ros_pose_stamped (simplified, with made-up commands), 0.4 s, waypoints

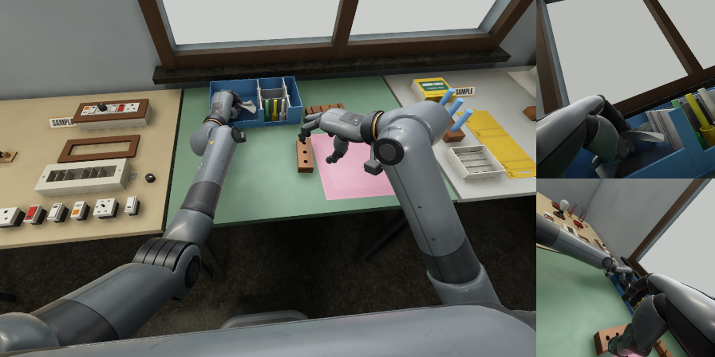R 496 -160 930, 22 19 -95, 72 63 30, 64, tips 17 6 123, 27 86 124, 6 87 124, -13 40 67. L 787 32 834, 69 -37 -63, -68 -2 -73, 0, tips 17 -35 123, 24 -51 124, 6 -52 124, -13 -41 62. Base. Camera 121 -7 1362, 56 -5 -83, -9 -100 0
right_pose: {position: {x: 0.4958, y: -0.1602, z: 0.9298}, orientation: {x: 0.408, y: 0.901, z: 0.137, w: 0.063}}
right_gripper: {position: 0.0641}
right_thumb: {thumb_x: 0.0168, thumb_y: 0.0062, thumb_z: 0.1233}
right_index: {index_x: 0.0272, index_y: 0.0865, index_z: 0.1244}
right_middle: {middle_x: 0.0056, middle_y: 0.0871, middle_z: 0.1243}
right_ring: {ring_x: -0.0131, ring_y: 0.0402, ring_z: 0.0669}
left_pose: {position: {x: 0.7870, y: 0.0319, z: 0.8344}, orientation: {x: -0.590, y: 0.683, z: -0.402, w: 0.156}}
left_gripper: {position: 0.0001}
left_thumb: {thumb_x: 0.0167, thumb_y: -0.0351, thumb_z: 0.1233}
left_index: {index_x: 0.0239, index_y: -0.0515, index_z: 0.1245}
left_middle: {middle_x: 0.0056, middle_y: -0.0518, middle_z: 0.1242}
left_ring: {ring_x: -0.0133, ring_y: -0.0410, ring_z: 0.0618}
base: {forward: 0.0000, left: 0.0000, turn_left: 0.000}

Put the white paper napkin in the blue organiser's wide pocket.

right_thumb: {thumb_x: 0.0166, thumb_y: 0.0065, thumb_z: 0.1233}
right_index: {index_x: 0.0270, index_y: 0.0859, index_z: 0.1244}
right_ring: {ring_x: -0.0130, ring_y: 0.0398, ring_z: 0.0669}
left_pose: {position: {x: 0.7927, y: 0.0327, z: 0.8411}, orientation: {x: -0.590, y: 0.683, z: -0.401, w: 0.156}}
left_gripper: {position: 0.0240}
left_thumb: {thumb_x: 0.0167, thumb_y: -0.0270, thumb_z: 0.1233}
left_index: {index_x: 0.0256, index_y: -0.0670, index_z: 0.1242}
left_middle: {middle_x: 0.0056, middle_y: -0.0673, middle_z: 0.1244}
left_ring: {ring_x: -0.0133, ring_y: -0.0400, ring_z: 0.0668}
